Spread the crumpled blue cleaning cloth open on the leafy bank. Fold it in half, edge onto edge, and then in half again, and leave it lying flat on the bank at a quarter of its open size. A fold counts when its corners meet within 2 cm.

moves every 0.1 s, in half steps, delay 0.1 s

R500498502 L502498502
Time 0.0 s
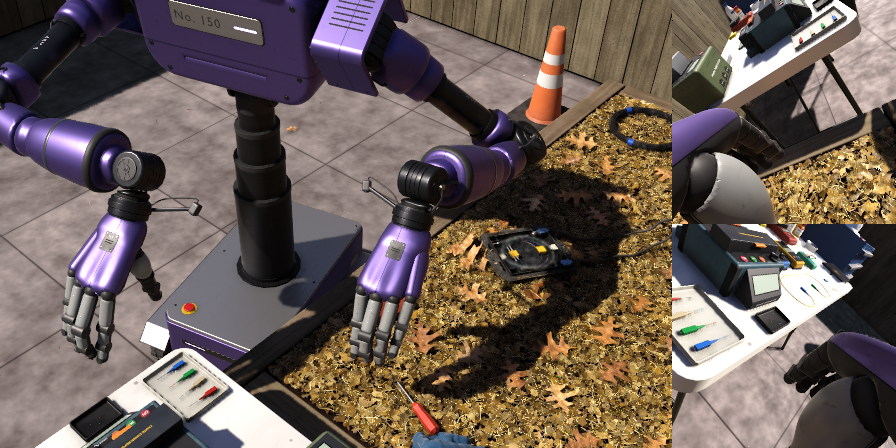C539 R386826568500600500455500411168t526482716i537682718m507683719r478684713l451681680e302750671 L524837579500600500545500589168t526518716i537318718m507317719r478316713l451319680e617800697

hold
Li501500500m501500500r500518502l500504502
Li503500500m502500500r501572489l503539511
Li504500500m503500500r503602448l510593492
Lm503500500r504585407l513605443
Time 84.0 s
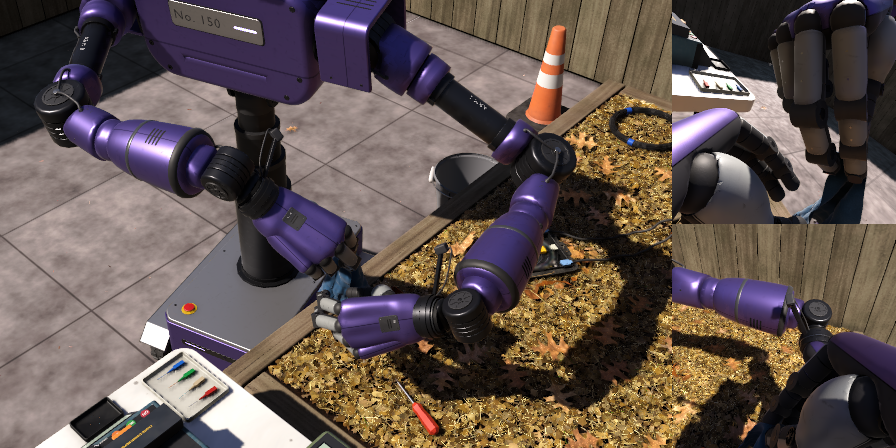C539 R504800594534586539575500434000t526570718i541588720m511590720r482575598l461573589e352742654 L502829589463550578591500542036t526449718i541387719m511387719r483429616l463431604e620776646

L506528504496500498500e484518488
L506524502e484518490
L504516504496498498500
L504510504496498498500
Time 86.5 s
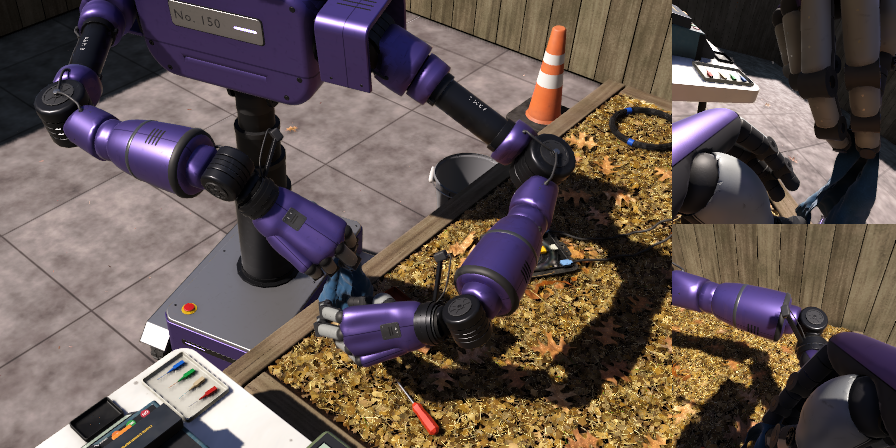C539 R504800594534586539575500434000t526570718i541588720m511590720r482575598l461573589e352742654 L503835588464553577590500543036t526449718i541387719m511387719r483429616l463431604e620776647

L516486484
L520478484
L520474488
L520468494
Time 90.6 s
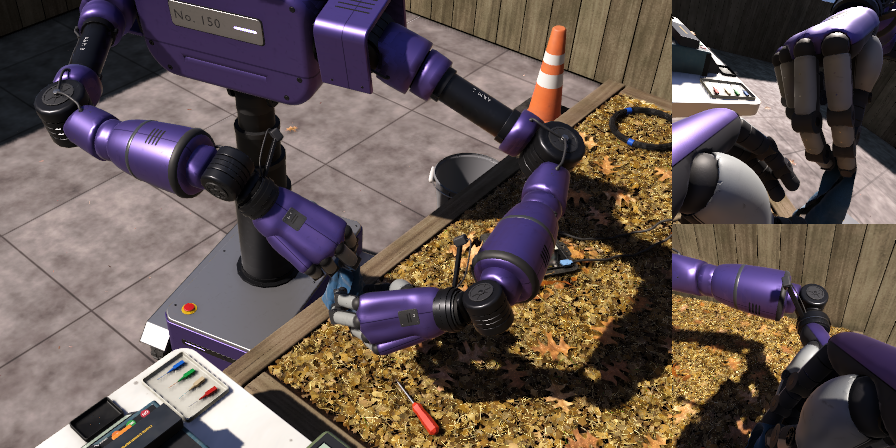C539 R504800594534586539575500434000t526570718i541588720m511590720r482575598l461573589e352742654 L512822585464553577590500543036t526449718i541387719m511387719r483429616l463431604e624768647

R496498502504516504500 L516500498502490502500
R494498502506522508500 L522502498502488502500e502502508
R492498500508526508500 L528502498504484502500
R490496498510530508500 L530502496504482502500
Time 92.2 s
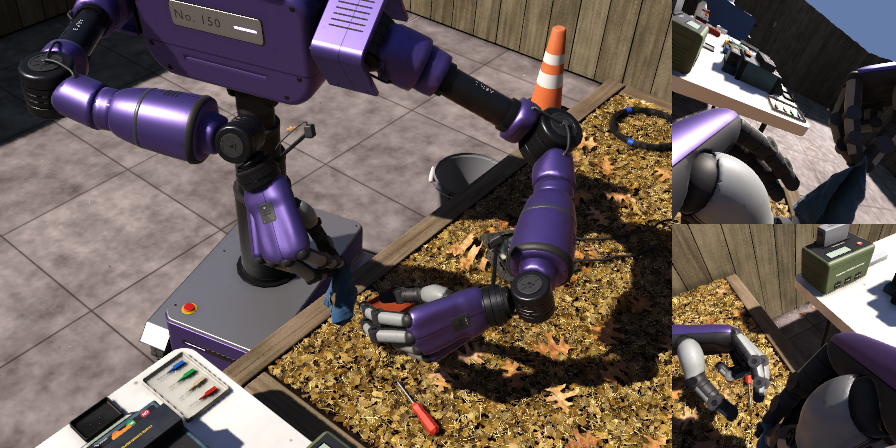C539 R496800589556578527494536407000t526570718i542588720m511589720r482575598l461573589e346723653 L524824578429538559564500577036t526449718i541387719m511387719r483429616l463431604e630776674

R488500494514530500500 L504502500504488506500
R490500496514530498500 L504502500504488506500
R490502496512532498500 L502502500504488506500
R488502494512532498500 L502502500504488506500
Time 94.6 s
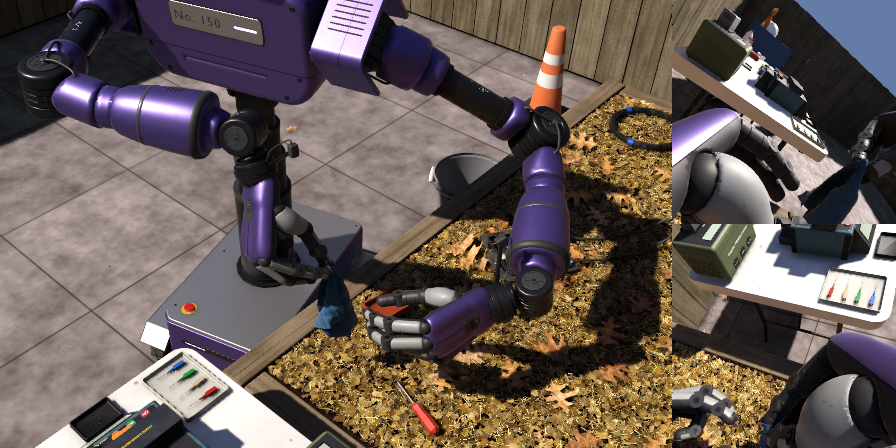C539 R491800584572569506451557434000t526570718i542589720m511589720r482575598l461573589e346723653 L524825576414526544545500589036t526449718i541387719m511387719r483429616l463431604e628784689

hold
hold
hold
hold
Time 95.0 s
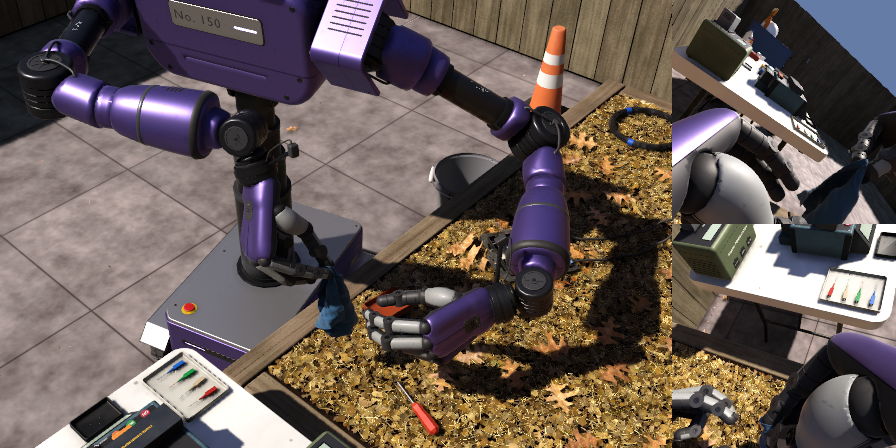C539 R491800584572569506451557434000t526570718i542589720m511589720r482575598l461573589e346723653 L524825576414526544545500589036t526449718i541387719m511387719r483429616l463431604e628784689

hold
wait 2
L496498502500498500500
L488496502500496500500
L478494502500492500500
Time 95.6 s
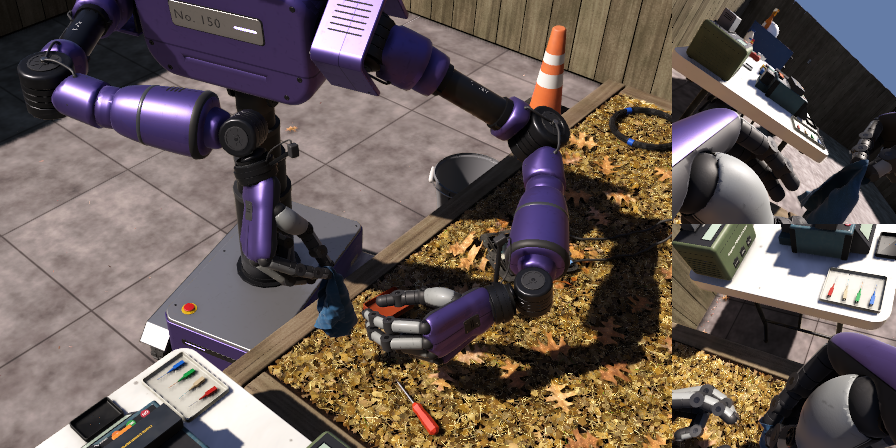C539 R491801584572569506451557434000t526570718i542589720m511589720r482575598l461573589e346723653 L524825575414526543545500590036t526449718i541387719m511387719r483429616l463431604e628784689

L470494500500488500500
L464494500500484500500
L460492500500484502500e496508512
L460494500498484502500e496506506
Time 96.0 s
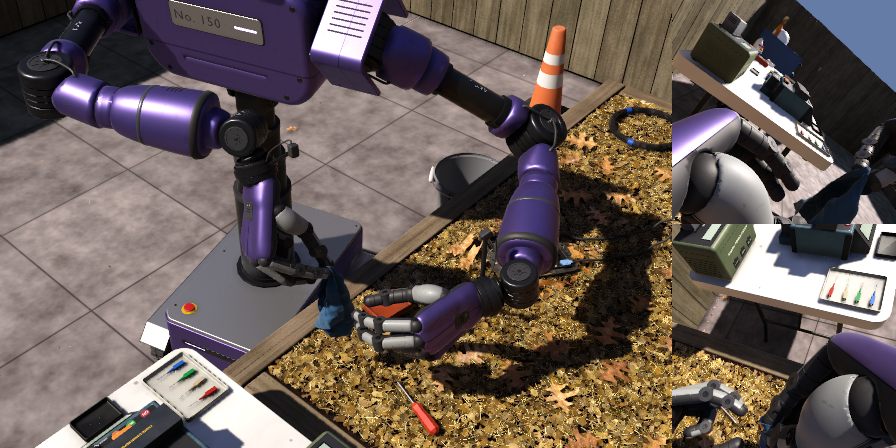C539 R491801584572569506451557434000t526570718i542589720m511589720r482575598l461573589e346723653 L516824575410526536537499593036t526449718i541387719m511387719r483429616l463431604e627785694

L464498500498486500500e496508500
L470502500
L474506500500496500500
L476510498
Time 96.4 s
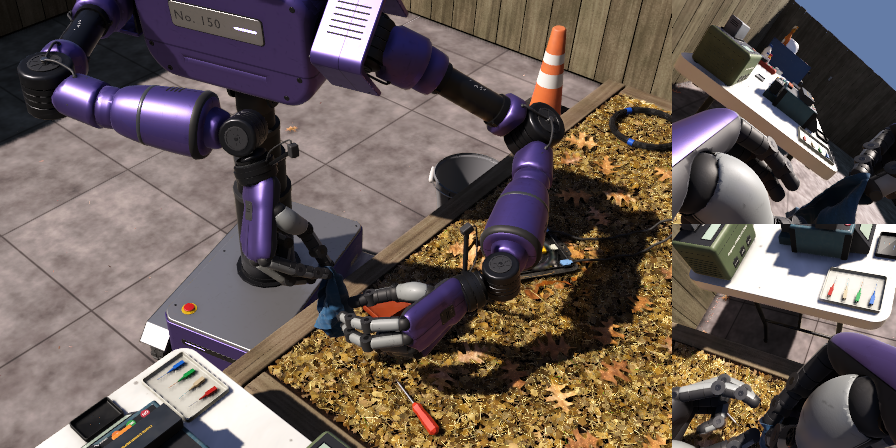C539 R491800584572569506451557434000t526570718i542589720m511589720r482575598l461573589e346724652 L508825573408526529530500595036t526449718i541387719m511387719r483429616l463431604e626787697

L478512498
L480512498500498500500
L480512498
L482510500
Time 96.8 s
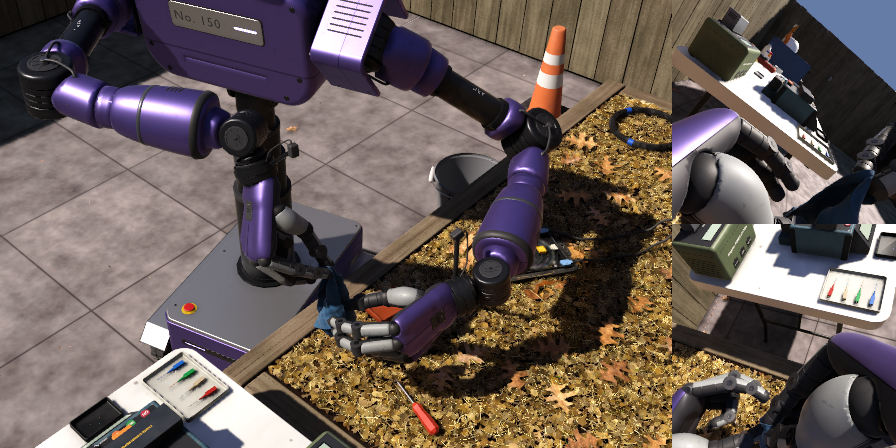C539 R491800584572569506451557434000t526570718i542589720m511589720r482575598l461573589e346723653 L503828573408526529530500595036t526449718i541387719m511387719r483429616l463431604e625790695

L486508500
L490506500
L494502500
hold
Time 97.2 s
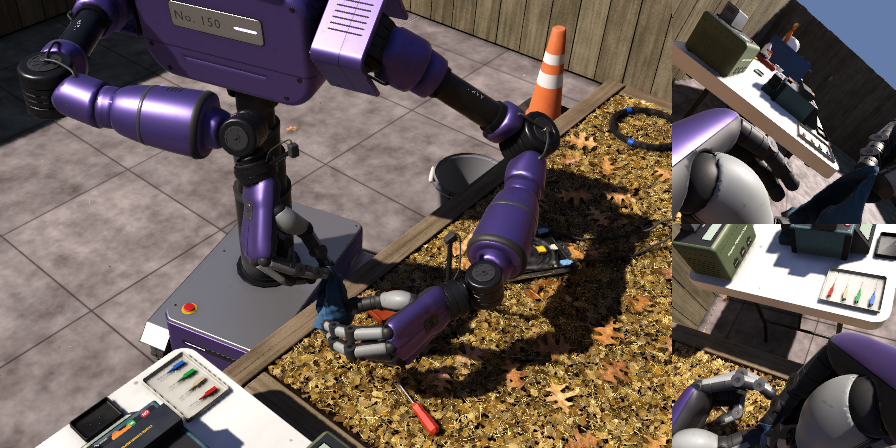C539 R491800584572569506451557434000t526570718i542589720m511589720r482575598l461573589e346723653 L501830572408526529530500596036t526449718i541387719m511387719r483429616l463431604e624791695

L500498502
hold
hold
hold
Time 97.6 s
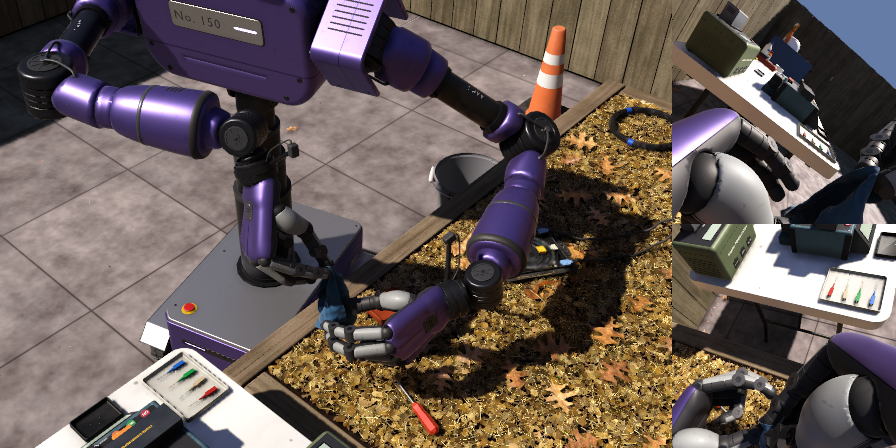C539 R491800584572569506451557434000t526570718i542589720m511589720r482575598l461573589e346724653 L500830572408526528529500596036t526449718i541387719m511387719r483429616l463431604e624791695

hold
hold
hold
hold
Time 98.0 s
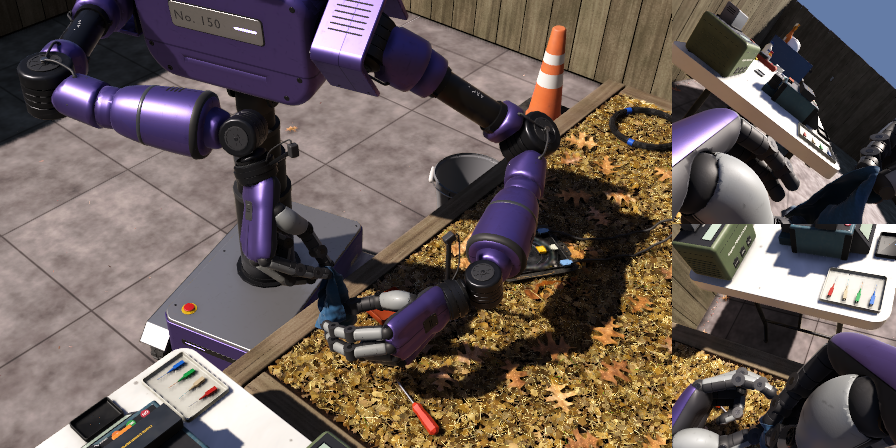C539 R491800584572569506451557434000t526570718i542589720m511589720r482575598l461573589e346724652 L500830572408526528529500596036t526449718i541387719m511387719r483429616l463431604e624791695

hold
hold
hold
hold
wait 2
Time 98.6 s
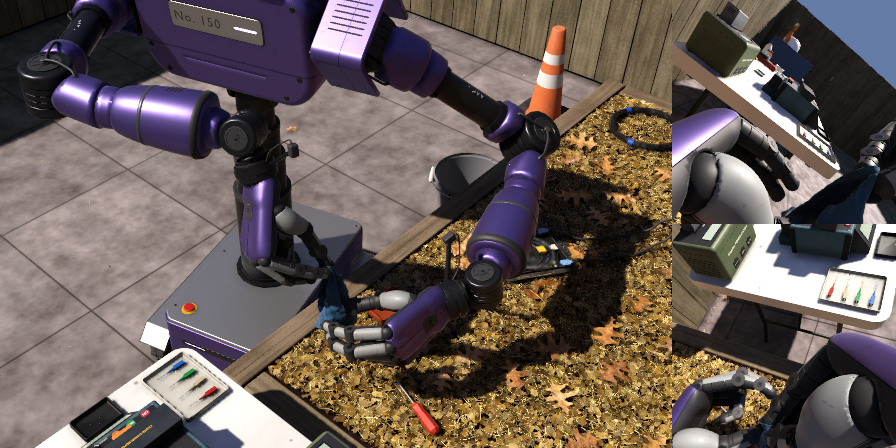C539 R491800584572569506451557434000t526570718i542589720m511589720r482575598l461573589e346724652 L500830572408526528529500596036t526449718i541387719m511387719r483429616l463431604e624791695

hold
hold
Lt500494500i500505500m500505500
hold
L502498502i500505500m500505500
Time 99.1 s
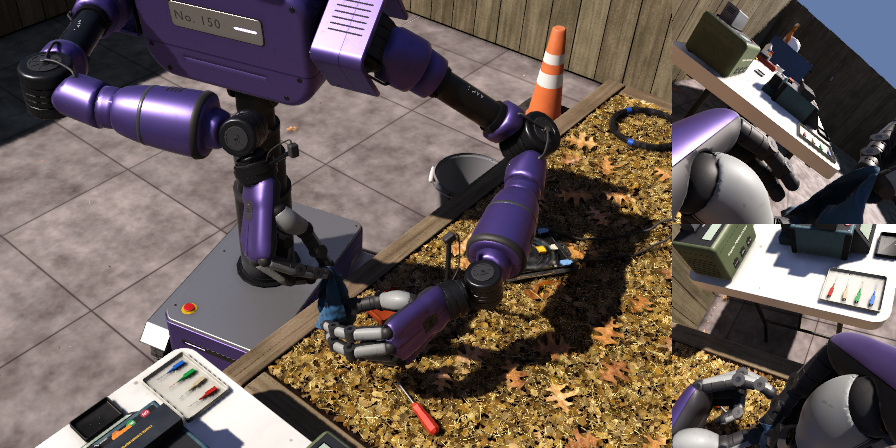C539 R491800584572569506451557434000t526570718i542589720m511589720r482575598l461573589e346724653 L500830572408526528529500596034t526448718i541388720m511388719r483429616l463431604e624791695

Lt500496500i500505500m500505500
Lt500496500i500505500m500505500
Lt500496500i500506500m500505500
Lt500496500i500506500m500505500
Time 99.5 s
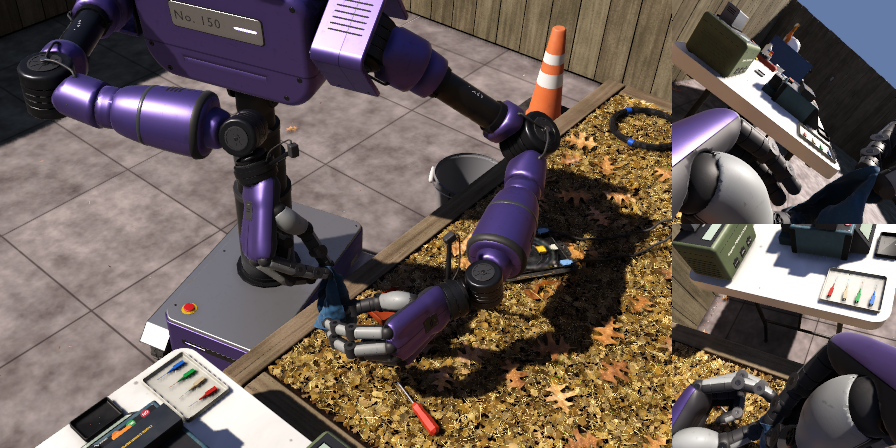C539 R491800584572569506451557434000t526570718i542589720m511589720r482575598l461573589e346724653 L501830572408526528529500596020t527441718i541396720m511396719r483429616l463431604e624791695

Lt500496500i500506500m500505500
Lt500495500i500506500m500505500
Lt500495500i500506500m500505500
Lt500495500i500506500m500505500
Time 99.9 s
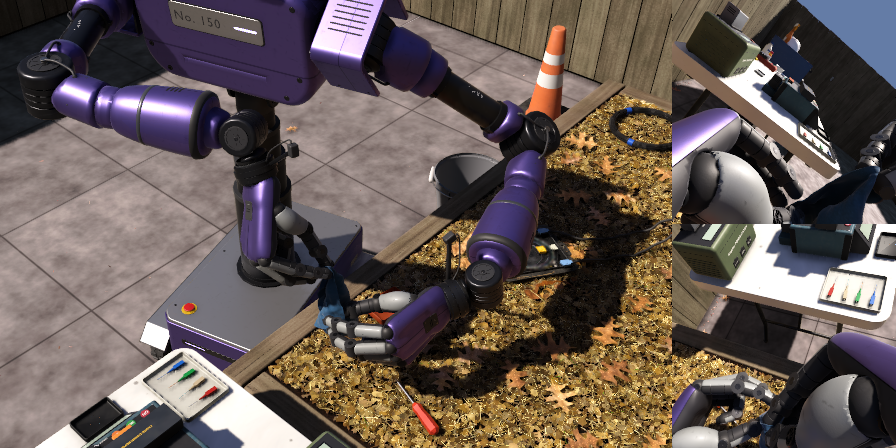C539 R491800584572569506451557434000t526570718i542589720m511589720r482575598l461573589e346724652 L501830572408526528529500596008t527436718i541403720m511402720r483429616l463431604e624791695

Lt499495500i500506500m500506500
Lt499495500i500506500m500506500
Lt500495500m500506500
Lt500494500
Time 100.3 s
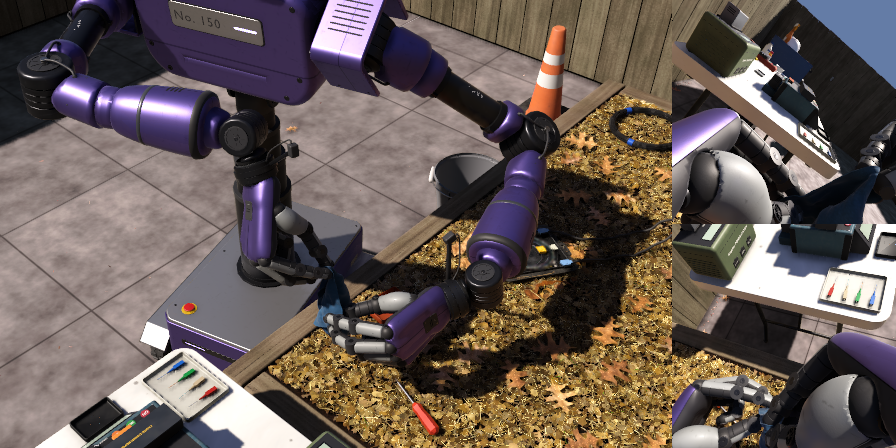C539 R491800584572569506451557434000t526570718i542589720m511589720r482575598l461573589e346724652 L501830572408526528529500596000t526431718i542410720m511409720r483429616l463431604e624791695

Lt500496499i499503499m500503499
Lt501489497i498506498m500506497r499500497l501500498
Lt502482494i498509497m499510495r499500495l501499495
Lt502478493i497510496m499511494r500500495
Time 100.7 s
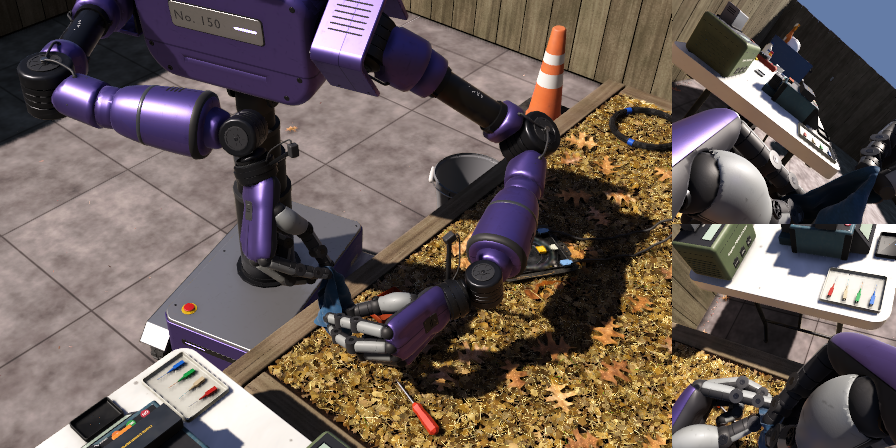C539 R491800584572569506451557434000t526570718i542589720m511589720r482575598l461573589e346724652 L501830572408526528529500596000t526431719i542411720m512410721r483429614l463431603e624791695

L502498500i497510496r500500495l501499496
L502498498r500499495l501499496
L502498498r500499495l501499496
L502498500t502480493r500499495l500499496
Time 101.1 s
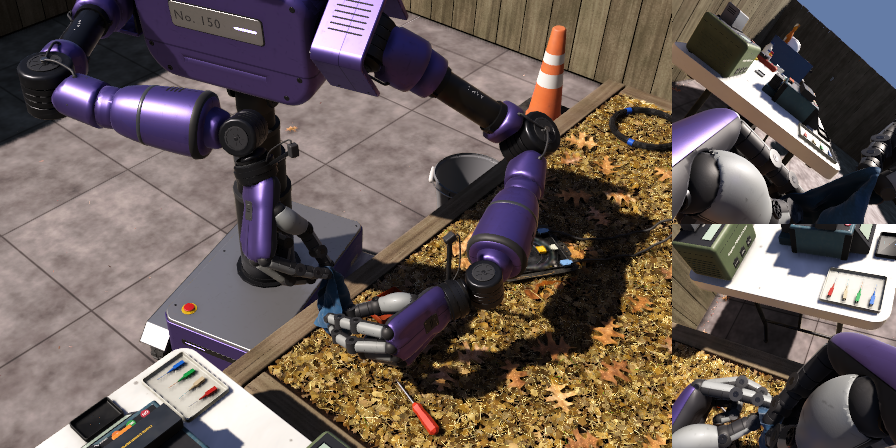C539 R491800584572569506451557434000t526570718i542589720m511589720r482575598l461573589e346724652 L501830572408526528529500596000t526429719i542411720m512410720r483429608l463430597e624791694

L504498500r500499495l500499496
L504498500r499499495l500499496
L504498500r499499495l500499496
L502498500r499498497l500499497
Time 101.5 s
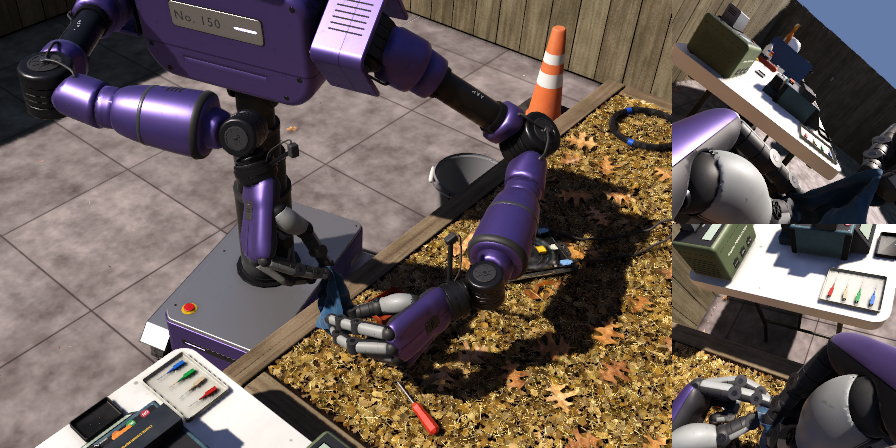C539 R491800584572569506451557434000t526570718i542589720m511589720r482575598l461573589e346724652 L501829571408526528529500596000t526430718i542411720m512410720r483428602l462428592e624791694

L502498498r500498498l500499498
L502498498r500497498
L504498500
hold
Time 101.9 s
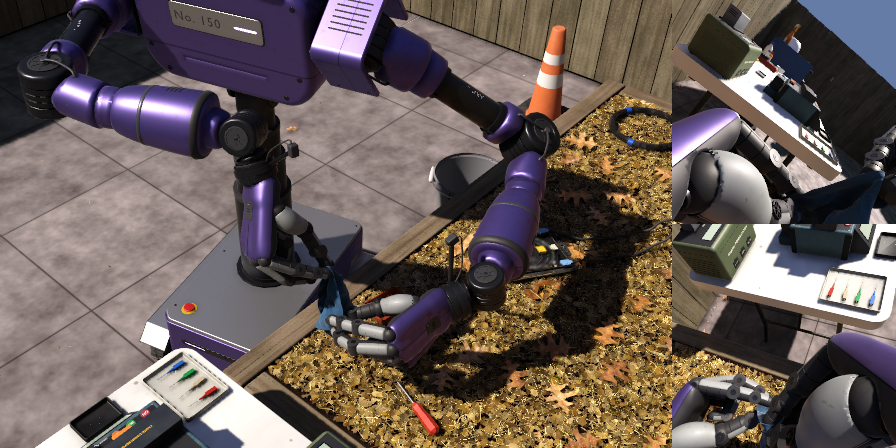C539 R491801584572569506451557434000t526570718i542589720m511589720r482575598l461573589e346724652 L502830570408526528529500596000t526430718i542411720m512410720r483426598l461427589e624791693

L502498500
hold
hold
hold
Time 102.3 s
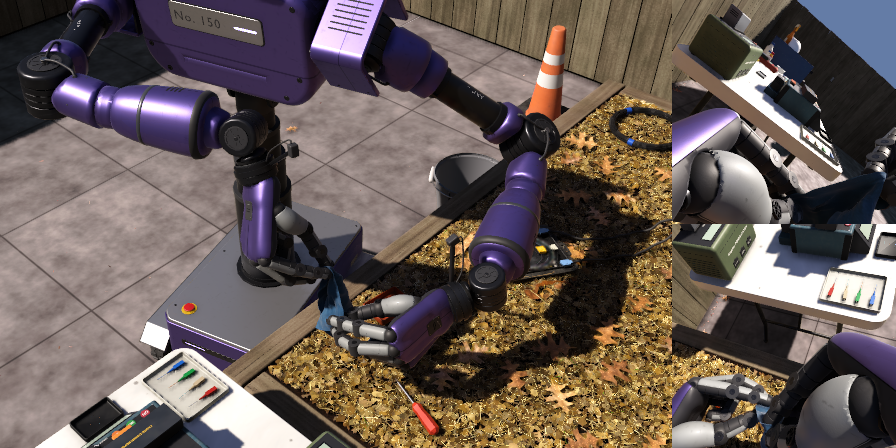C539 R491800584572569506451557434000t526570718i542589720m511589720r482575598l461573589e346724652 L502830570408526528529500596000t526430718i542411720m512410720r483425598l461427589e624791693

R502500504498500500500 L502494504498502498500e506488472
R502502508496498502500 L504492504498504494500
R502504512494494506500e502516500 L508488506496508488500
R504508516492490508500e504526500 L508484508494514482500
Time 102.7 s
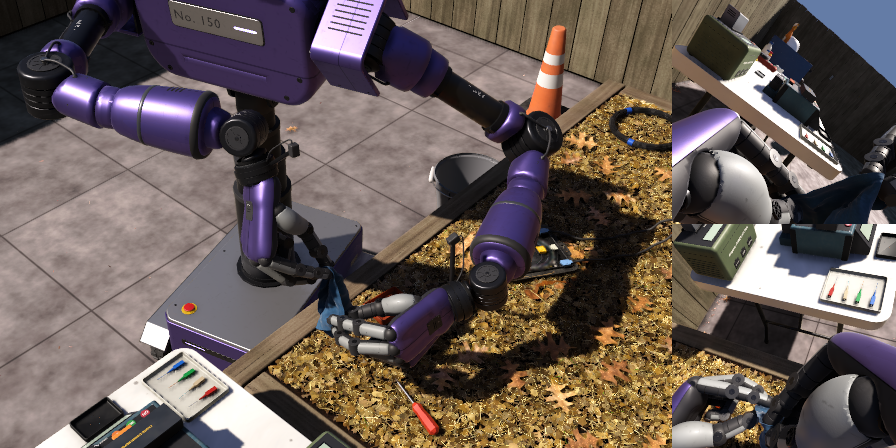C539 R491801584572569506451556433000t526570718i542589720m511589720r482575598l461573589e346723653 L503829570409528529530500595000t526430718i542411720m512410720r483425598l461427589e625788692

R506512520488488510500e500536502 L510482510490518476500
R506512522486488510500e504528500 L512480510488520474500
R506512524486488510500e504530500 L512478512488520474500
R508514526486488510500e500540502 L512478512488520476500
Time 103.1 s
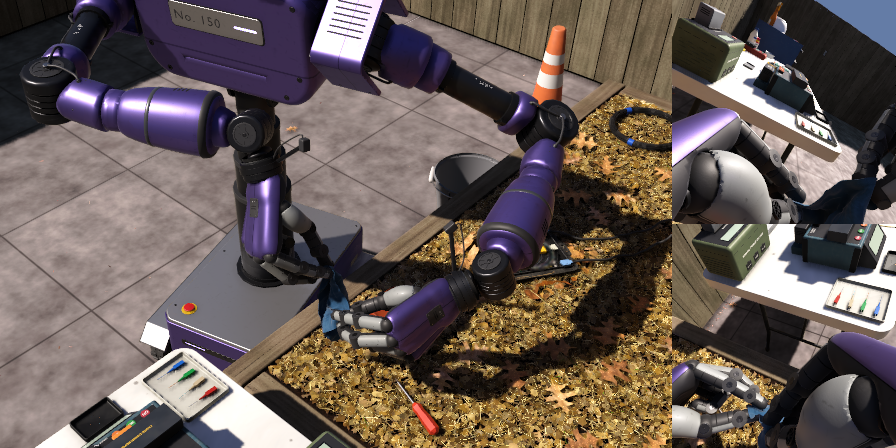C539 R492804588566575506453547425000t526570718i542588720m511589720r482575598l461573589e347727653 L505827572418544536541500591000t526429718i542411720m512410720r483425598l461427589e632775685

R506516524486488510500e500534502 L510480514486522476500
R506514524486488510500e498538504 L510480514486522476500
R506514524486488510500e498548506 L510478514486522478500
R506516526486488510500e500554506 L510478516484522478500
